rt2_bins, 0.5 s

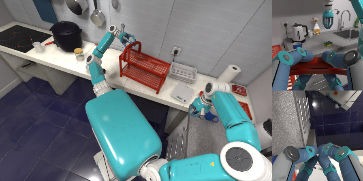R 378 -160 369, -2 0 -100, 23 97 -1, 4, tips 0 -9 123, 9 0 123, 0 9 124, -9 0 123. L 354 445 460, 17 -99 -1, -71 -13 69, 25, tips 0 17 123, 17 0 122, 0 -21 122, -20 0 123. Base. Camera -118 -230 971, 40 47 -79, 83 -55 9

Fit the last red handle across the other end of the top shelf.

0 128 128 128 128 128 127 248 128 128 128 128 128 128 128 128 128 128 128 128 128 128 128 128 128 128 235 128 128 128 128 128 128 128 128 129 128 128 128 216 130 174
